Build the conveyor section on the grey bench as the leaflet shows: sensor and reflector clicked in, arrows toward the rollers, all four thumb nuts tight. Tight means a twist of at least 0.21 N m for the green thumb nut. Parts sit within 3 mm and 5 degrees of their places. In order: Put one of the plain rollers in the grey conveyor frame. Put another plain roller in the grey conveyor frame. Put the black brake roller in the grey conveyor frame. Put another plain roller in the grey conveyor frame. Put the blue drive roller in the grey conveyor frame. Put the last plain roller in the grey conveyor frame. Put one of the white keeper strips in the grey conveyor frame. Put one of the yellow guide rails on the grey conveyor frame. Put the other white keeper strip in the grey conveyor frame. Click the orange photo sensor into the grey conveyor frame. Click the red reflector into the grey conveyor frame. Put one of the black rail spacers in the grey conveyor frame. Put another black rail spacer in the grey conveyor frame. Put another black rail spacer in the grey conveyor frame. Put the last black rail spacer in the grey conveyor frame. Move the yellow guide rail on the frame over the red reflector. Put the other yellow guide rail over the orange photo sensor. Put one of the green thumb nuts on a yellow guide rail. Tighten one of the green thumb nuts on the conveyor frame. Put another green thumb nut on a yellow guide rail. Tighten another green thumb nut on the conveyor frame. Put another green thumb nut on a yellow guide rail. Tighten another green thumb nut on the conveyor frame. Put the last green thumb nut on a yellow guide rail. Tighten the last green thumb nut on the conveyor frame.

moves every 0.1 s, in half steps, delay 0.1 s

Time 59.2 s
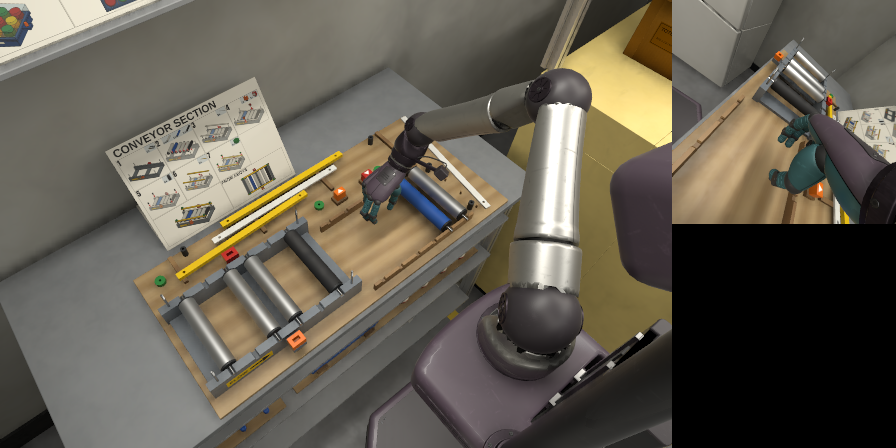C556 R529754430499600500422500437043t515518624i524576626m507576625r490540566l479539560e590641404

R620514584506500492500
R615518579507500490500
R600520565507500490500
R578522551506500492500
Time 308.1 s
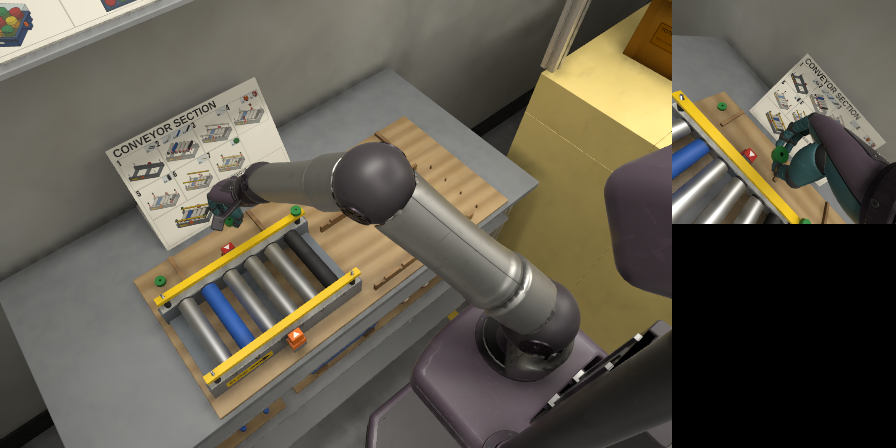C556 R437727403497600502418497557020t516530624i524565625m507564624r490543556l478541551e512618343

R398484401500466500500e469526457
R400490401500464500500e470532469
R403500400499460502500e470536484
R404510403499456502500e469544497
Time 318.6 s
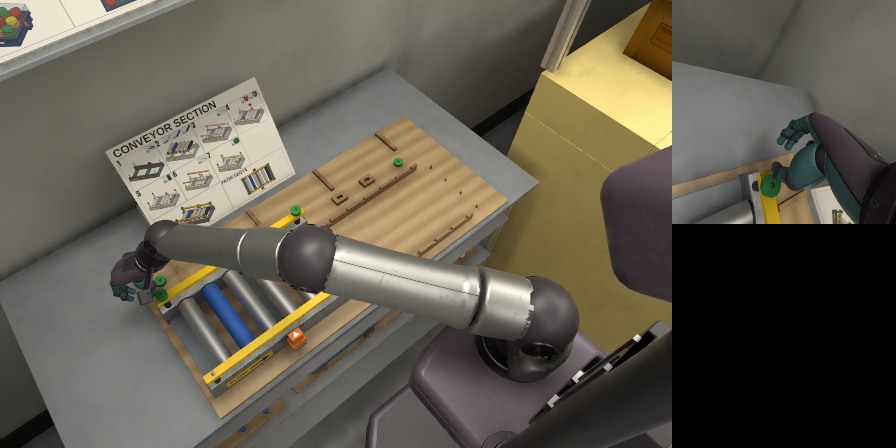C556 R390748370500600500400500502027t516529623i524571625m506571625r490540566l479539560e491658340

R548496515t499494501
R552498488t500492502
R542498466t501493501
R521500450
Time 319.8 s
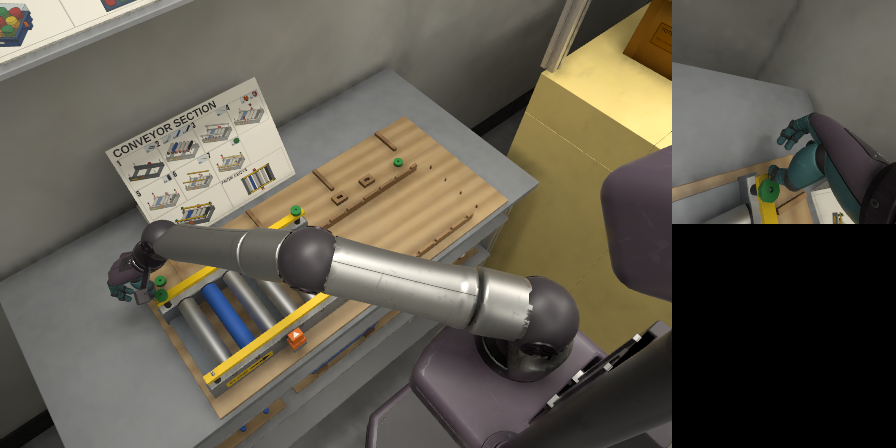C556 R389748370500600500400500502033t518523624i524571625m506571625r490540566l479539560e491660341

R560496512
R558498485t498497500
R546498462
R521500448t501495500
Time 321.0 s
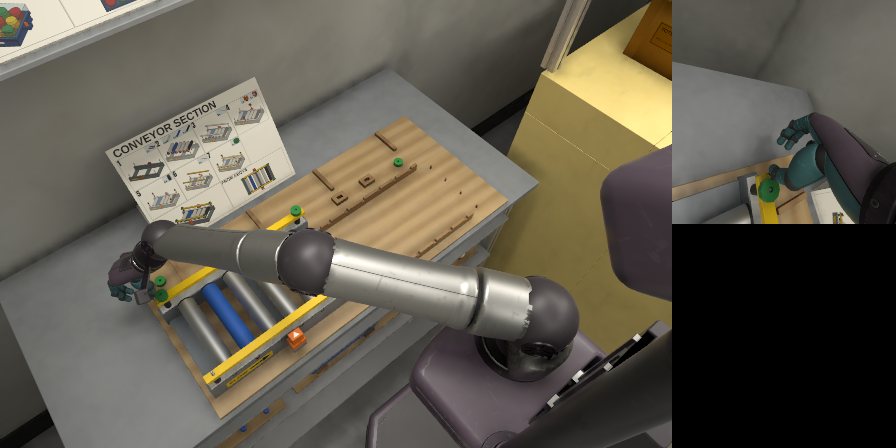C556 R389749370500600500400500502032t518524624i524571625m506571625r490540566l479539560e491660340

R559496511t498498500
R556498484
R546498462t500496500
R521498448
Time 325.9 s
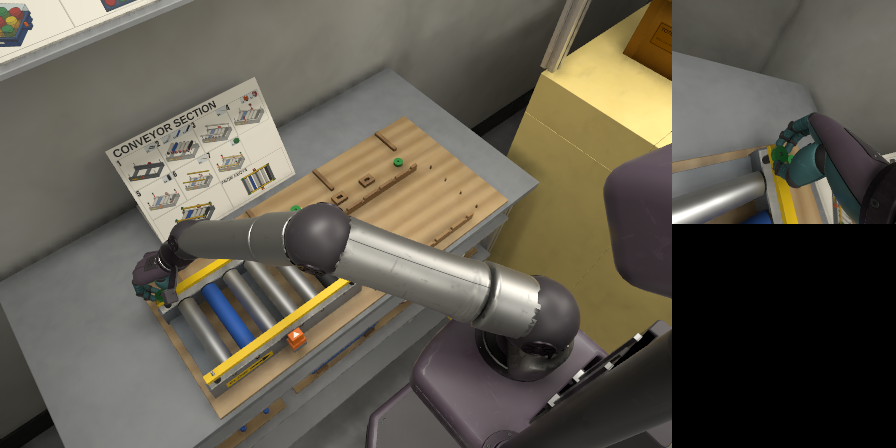C556 R401748369500600500400500502018t515532623i524566625m506564625r490542556l478542551e495646341

R505500498500552500500
R505500498500566500500t505524491r500501499
R503500497500572500500
R503500497500574500500
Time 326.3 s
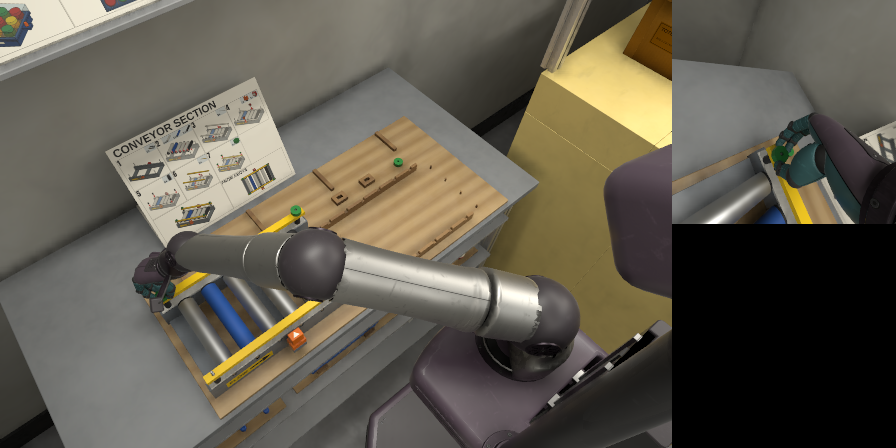C556 R401749369500600499404500529018t513532623i525565625m506565625r490543556l478542551e493646331

R503498499500574500500t507524491
R503498499502574501500
R502498496502574501500
R502498496502574501500
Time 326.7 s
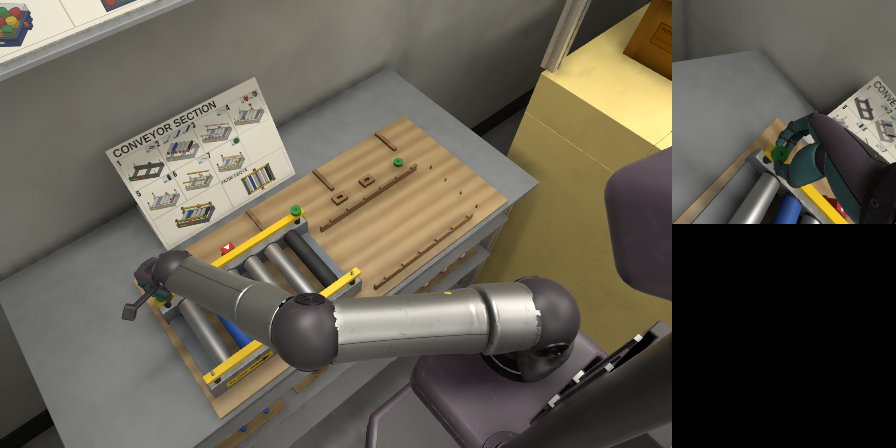C556 R401749369500600498423501564018t514532623i525565625m506564625r490543555l478542551e491657312

R502498496502574501500
R501498498503574499500t508525490i497486496
R501498498503572499500
R501498498502564501500
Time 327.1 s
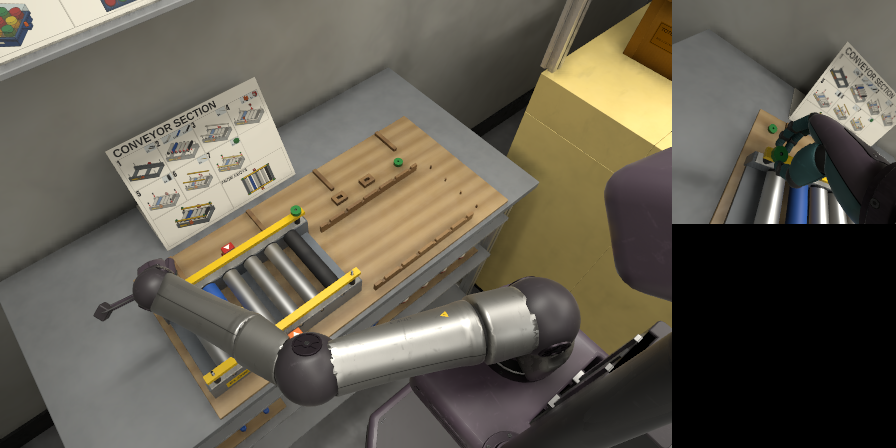C556 R401749369500600499454501589018t513532623i525565625m506564625r490543555l478542551e491670303

R503498499502558501500
R502498501502554501500t511525490m499488495
R502498501500544500500
R504498502500528500500
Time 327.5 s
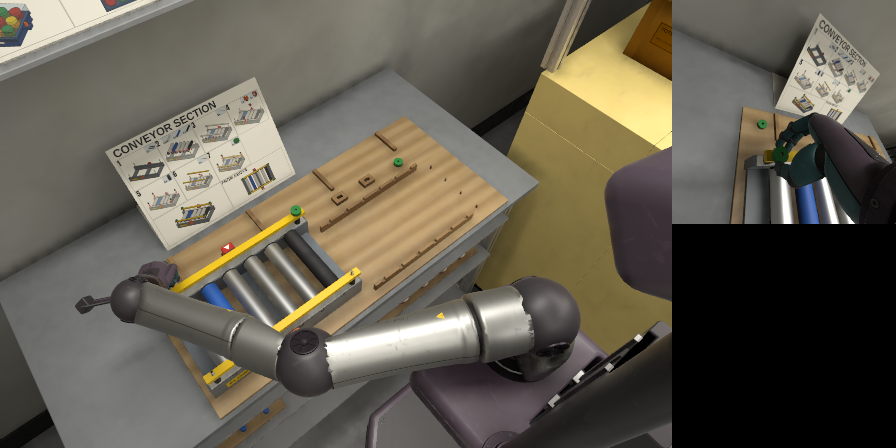C556 R401749368500600500484500599018t512532623i525564625m506565625r490543555l478542551e490678308

hold
Rt513525490
R504498500500504500500
hold
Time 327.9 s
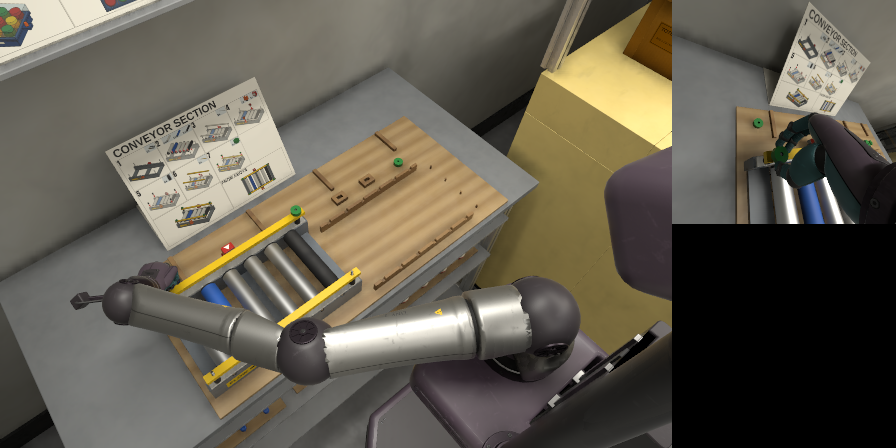C556 R401749368500600500492500600018t512532623i525564625m506565625r490543555l478542551e489680313

hold
Rt514526489i496486495
Rt507513496i498493498m500494498
R502498501500500500500t499500500i501500500m500500501
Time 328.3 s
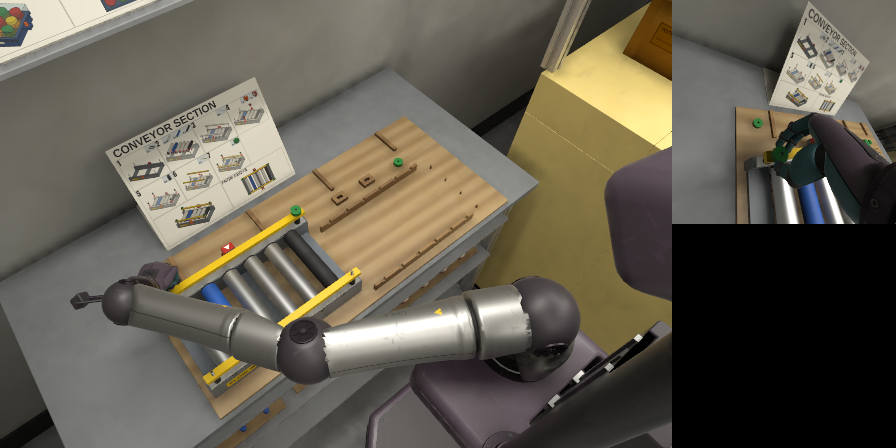C556 R401749368500600500492500600018t513532623i524565625m506565625r490543555l478542551e489680313

Rt500498500i501502500m500502500
Rt500496500i500504500m500504500
Rt502492500i499508500m500508499r500499502l500499501
Rt503492500i499505500m500506500r500498506l501497503
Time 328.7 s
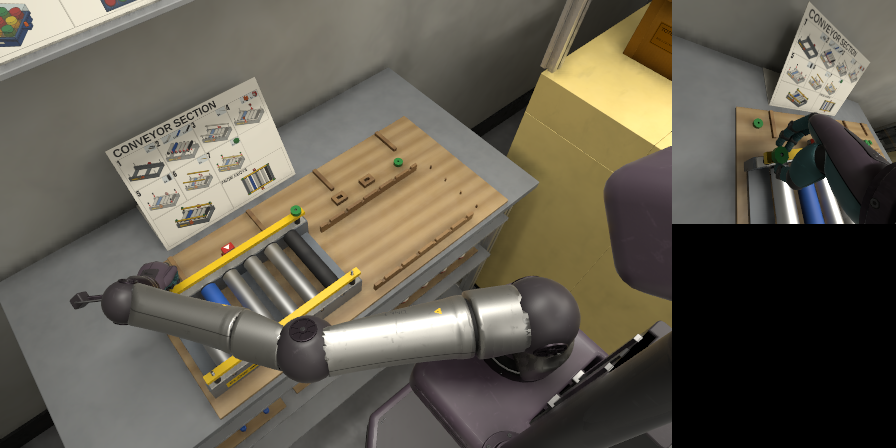C556 R400749369500600500492500600025t511528624i525568625m506568625r490543556l478542551e489680314

Rm500503500r500499504l500499504
Rt502498500r500497504l500499503
Rr500499505l501499505
Rt501501501
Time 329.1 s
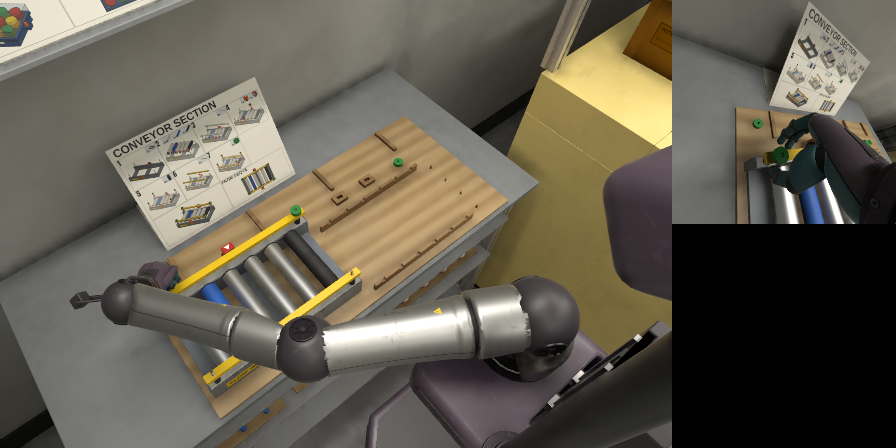C556 R400749369500600500492500600036t514521624i524572625m506572625r490540561l478540555e489680314

R505498498500496500500r500501503l501500504
R504498500500478500500r500500502l500500502e506494468
R505498498500456500500r500500501
R504496500500428500500
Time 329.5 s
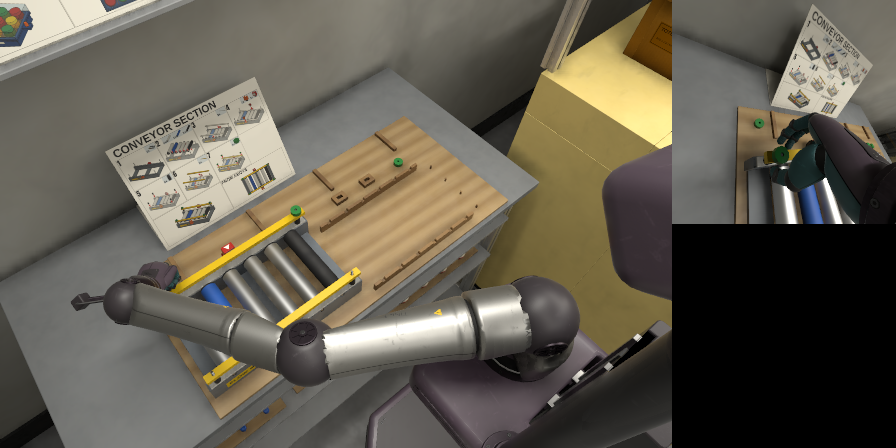C556 R401749368500600500486500599035t515522625i524572625m506572625r490540566l479539559e489680312

R506496501500408500500
R508498502502398501500e508412477
R510500502501396503500e503394521
R510500502501398503500
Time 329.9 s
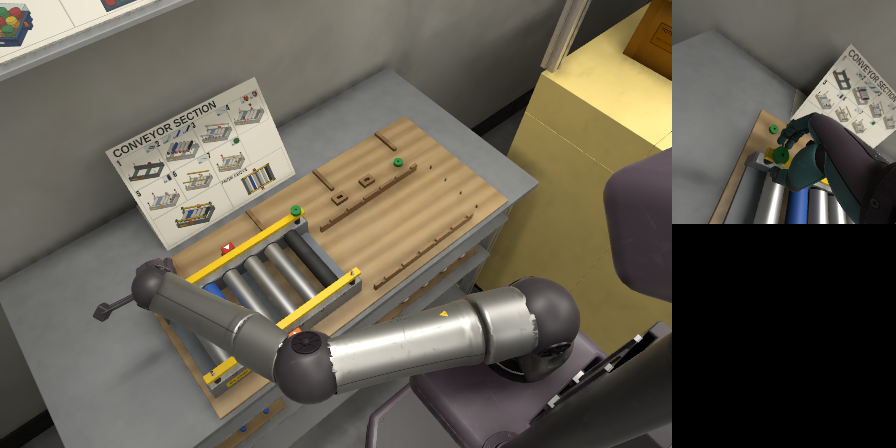C556 R401749368501600498442502581035t515522625i524572625m506572625r490540566l479539560e491670304

R507498503502400501500
R504496500502398501500
R501494498501396503500
R498490499500404504500
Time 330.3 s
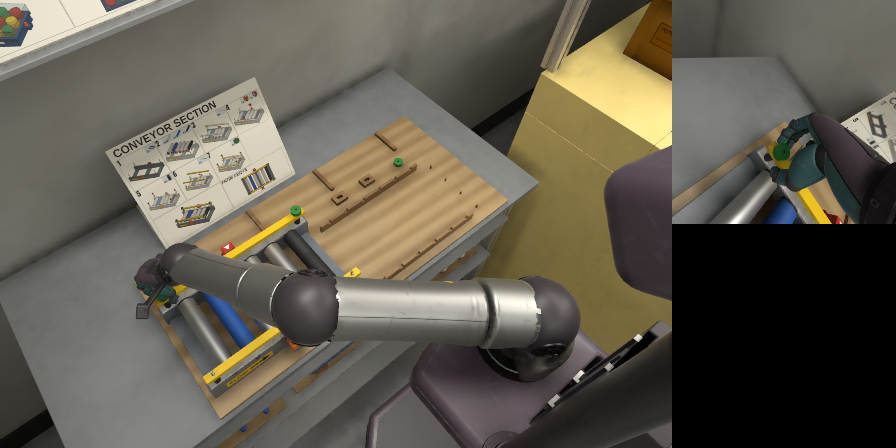C556 R402750369502600499408502538035t515522625i524572625m506572625r490540566l479539560e491652319

R498486499500434504500
R500490500498464504500
R500492500
R502496501499494502500
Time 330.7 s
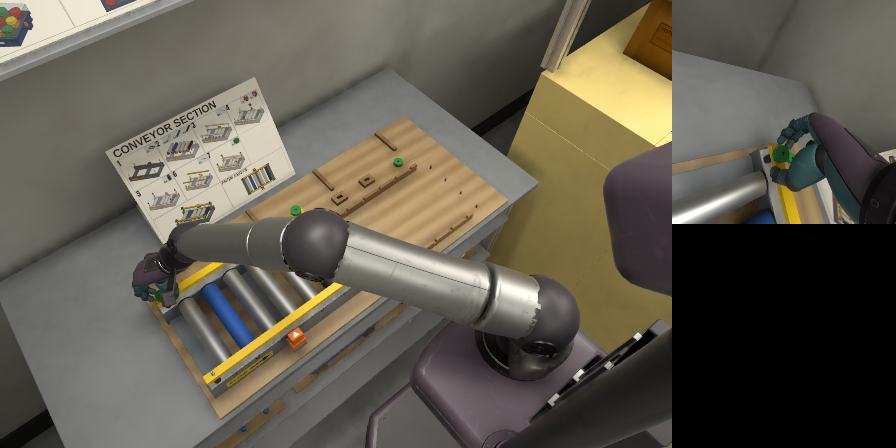C556 R401749369501600500400501504035t515522625i524572625m506572625r490540566l479539560e494646339

hold
Rt500510500i500491500m500491500
Rt500511500i500489500m500488500
Rt500502499i500497500m500498500
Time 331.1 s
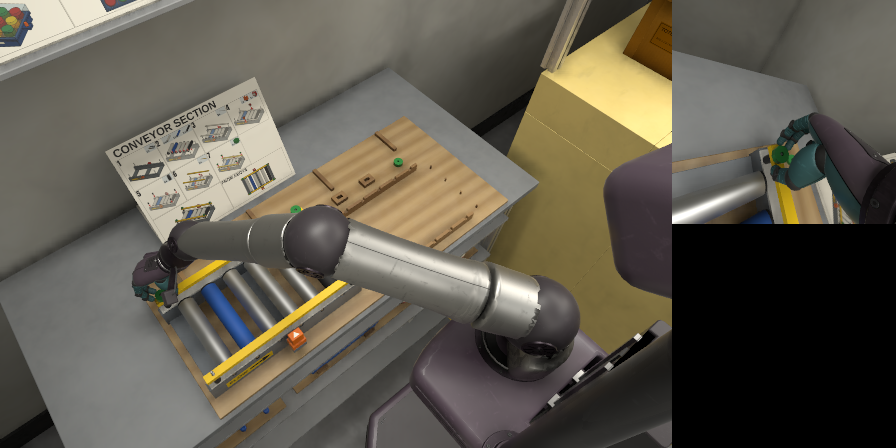C556 R401749369500600500400500502026t515527625i524567625m506568625r490540566l479539560e494646340

Rt501508497i499498499m500498498r500500499l500500499
Rt502519493i498493497m500493496r500500497l501500497
Rt503527490i498488496m500488495
Rt502524491r500500497l501501497
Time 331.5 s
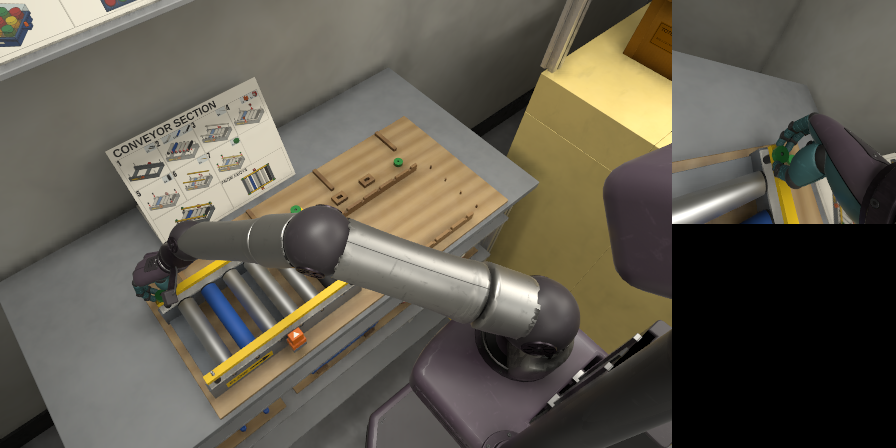C556 R401749369500600500400500502020t515531623i524566625m506566625r490540564l479539558e494646340

Rt501518494i499490497m500490496r500500497l501501497
Rt501516495i499492498m499492497
Rr500500497l500500498
Rr500501497l500500498
hold
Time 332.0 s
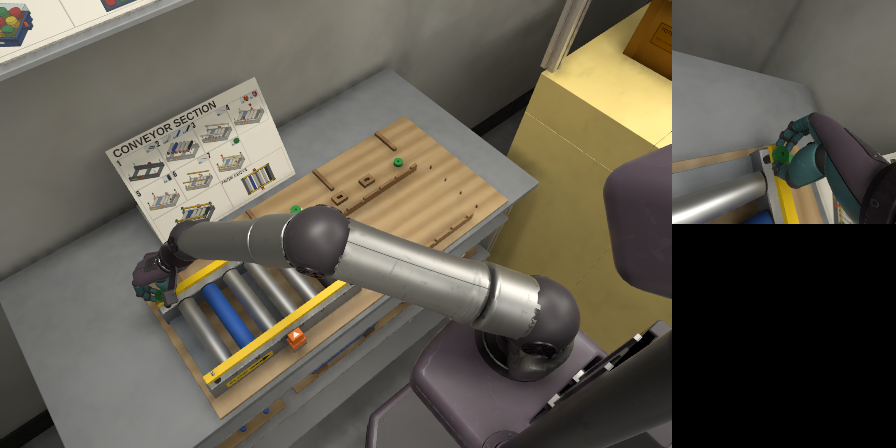C556 R401749369500600500400500502020t516531623i524565625m506566625r490540560l479540554e494646340

Rr500501498l500501498
hold
hold
Rt500516495r500501499l500501499
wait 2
R504496500500508500500r499501499
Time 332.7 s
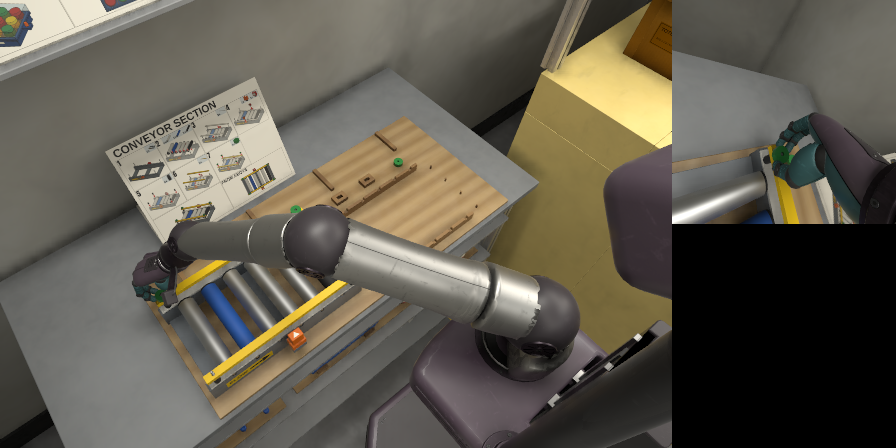C556 R401749369500600500400500502020t515531624i524565625m506566625r490542557l478541551e494646340

R504496500500530500500
R504496500500550500500
R504496500500564500500
R504496502500570500500t503518494i498491497m500489496r500501500
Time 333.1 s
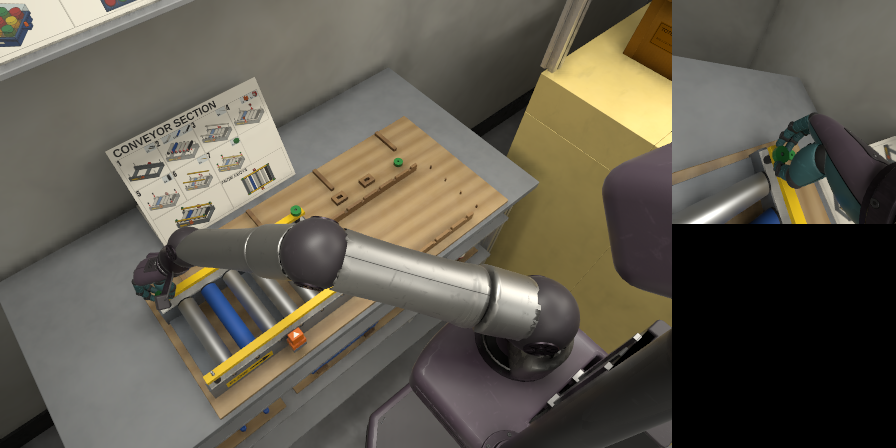C556 R401749369501600499402501519019t513531623i524565625m506567625r490542556l478542551e493646335

R504496502502572501500t505521493i498490497m500487495
R504496502502574501500t507523492i497488496m500486495e491586366
R504494502502574501500
R504494502502570501500t511522492
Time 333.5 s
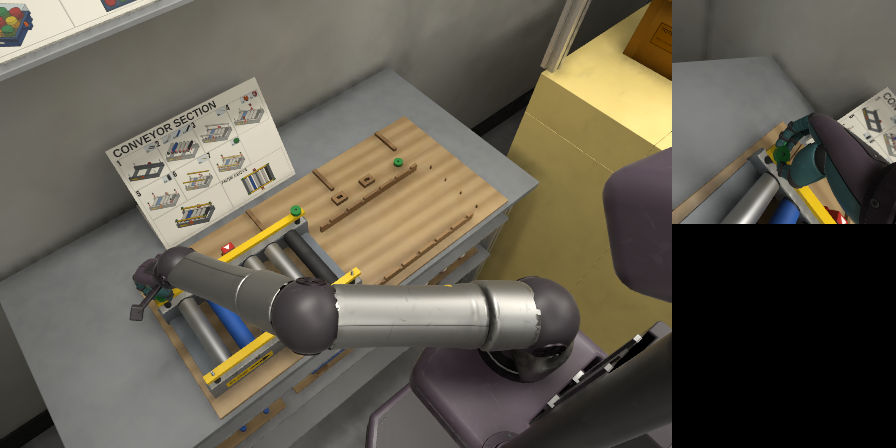C556 R401749368500600499416501554017t509533623i525564625m506567625r490543556l478542551e491653316

R503494503502556501500
R505494503502542501500
R506494505503532499500t514523492m499485494
R504498500500492500500
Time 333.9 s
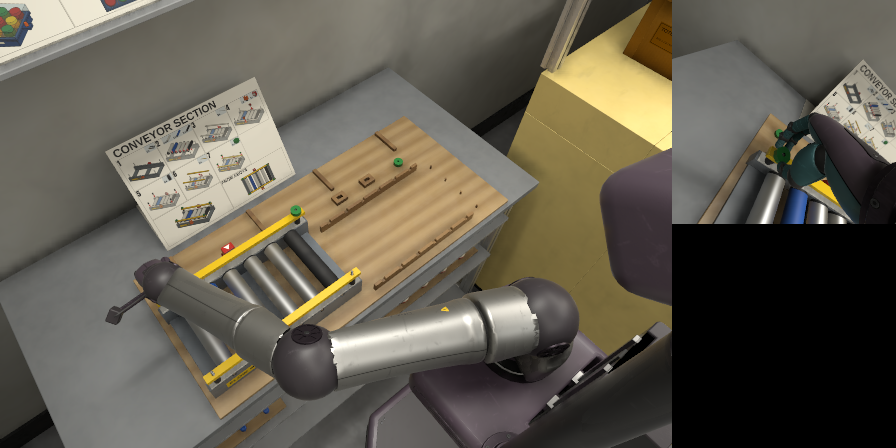C556 R400749368500600499435500576017t508533623i525563624m506567625r490543556l478542551e491665304

Rt515523491
hold
hold
hold
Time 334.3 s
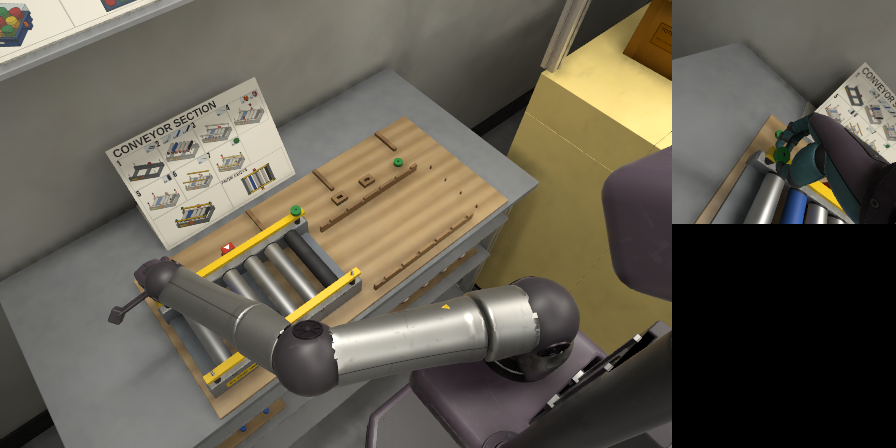C556 R400749368500600499431500572017t510533623i524563624m505566625r490543556l478542551e491664305

R507496503t509514496i498493498m500491497
R506496505t501502500i500499500m500498500
R508496506503502499500t499498500i500502500m500502500
Rt500496500i500504500m500504500
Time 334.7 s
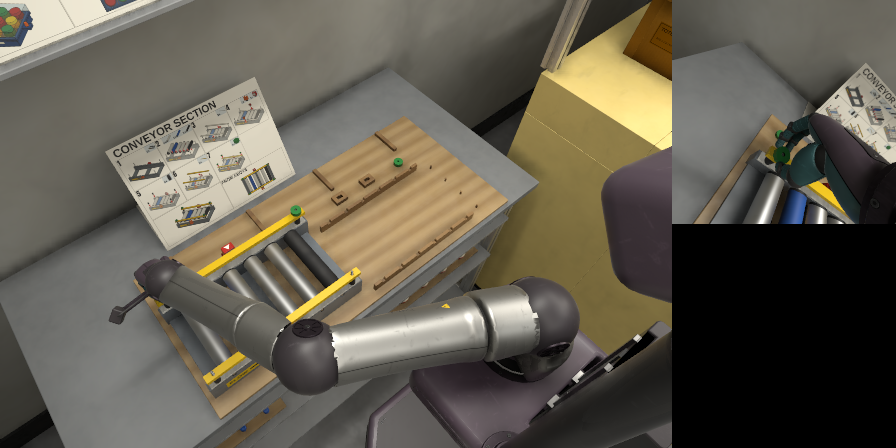C556 R401749368500600499431501572019t510531624i525564625m505567626r490543556l478542551e491663305

Rt501492500i499507500m500507500r500499501l500499501
Rt503491500i499507500m501504500r500500503
Rt504494501i499504501r500499504l501498505
Rr500499503l501499504
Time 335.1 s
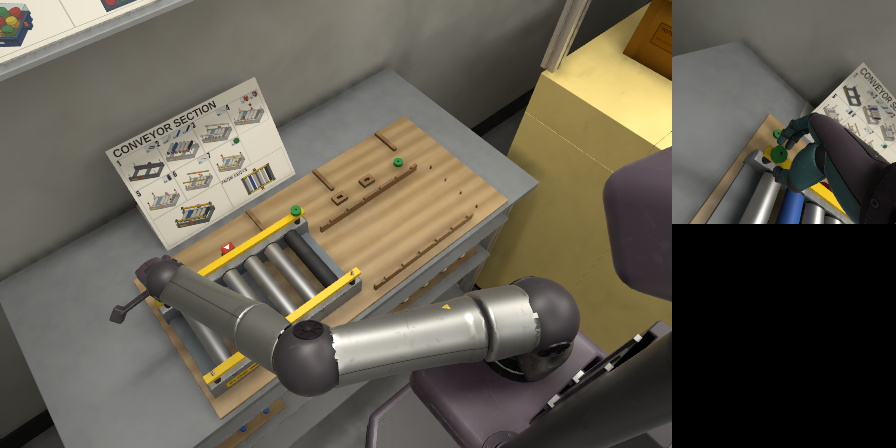C556 R401749369500600500431500573035t512523624i524572625m505572625r490542558l478541552e491664305

Ri500499500r500497504l501498504
R503496499t501500500r500498504l500500504
R503496497r500498503l500500504
R502496496r500500502l500500502
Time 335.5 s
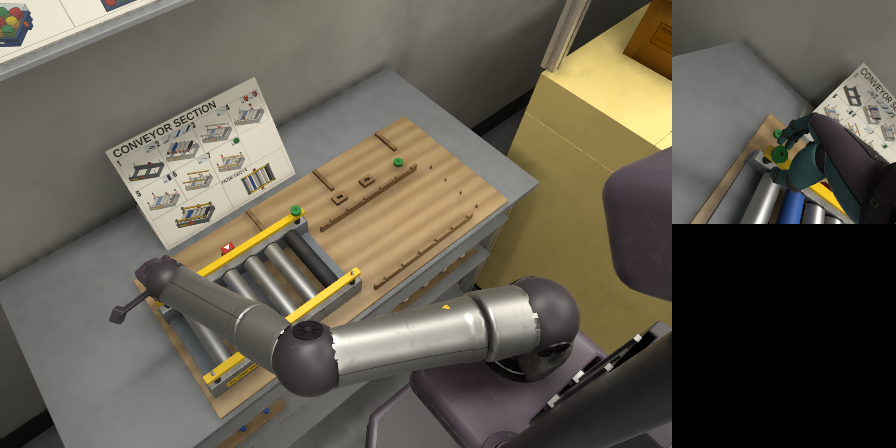C556 R401749369500600500431500573035t514522624i524572625m506572625r490540563l479539558e491664305

Rr500500502
hold
Rr500501501l501500501
Rr500501501
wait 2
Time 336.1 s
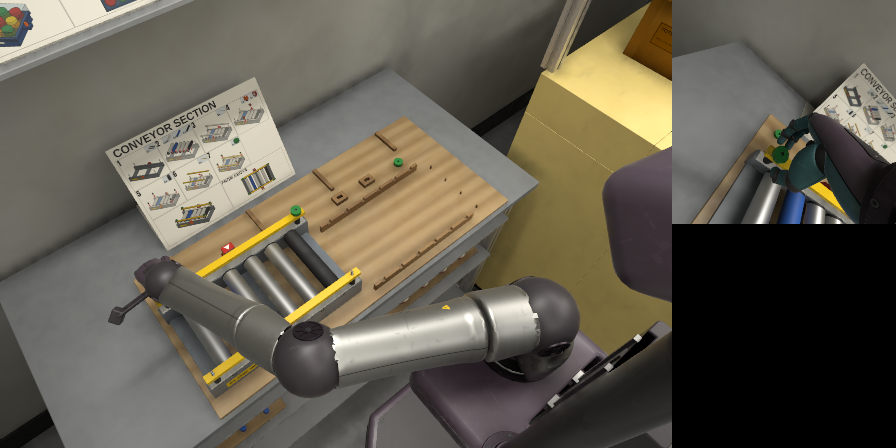C556 R401748368500600500431500572035t514522624i524572625m506572625r490540566l479539560e491664305

R503476499
R504456500
R503442508500494500500
R504446520499488502500
R506472545501482503500
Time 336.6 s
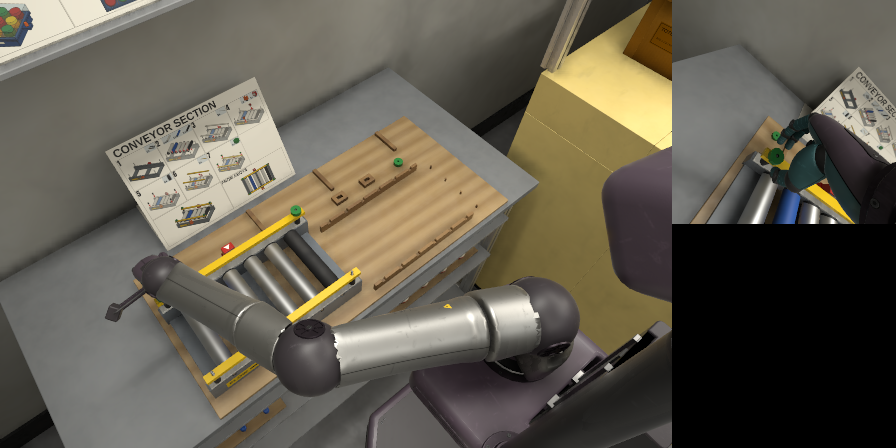C556 R401744368500600500431500572035t514522624i524572625m506572625r490540566l479539560e492661304

R509500568501478503500t501501500
R508534587501474503500e487500591
R509556601501474503500e486516612
R510574608501476503500
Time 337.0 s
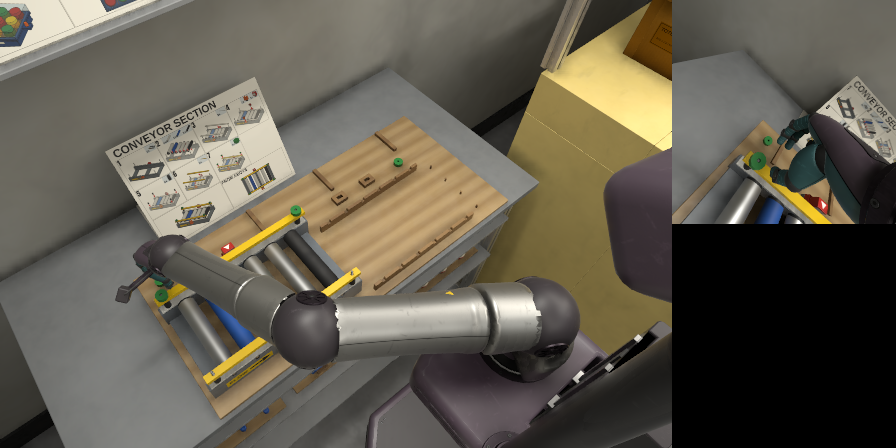C556 R401742377499600500423499564035t515522624i524572625m506572625r490540566l479539560e491655314

R510582608501476503500
R510590599501476503500
R508592587501476503500
R508586565500478504500
